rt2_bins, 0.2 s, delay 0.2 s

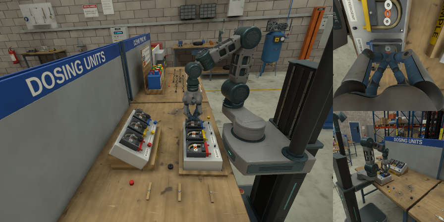R 319 -128 143, -1 0 -100, 64 -77 0, 8, tips 0 -14 157, 13 0 157, 0 13 157, -14 0 157. Base. Camera 447 685 612, 2 -89 -46, -100 1 -5

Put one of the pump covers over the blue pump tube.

0 128 127 126 127 126 128 255 128 128 128 128 128 128 128 128 128 128 128 128 128 128 128
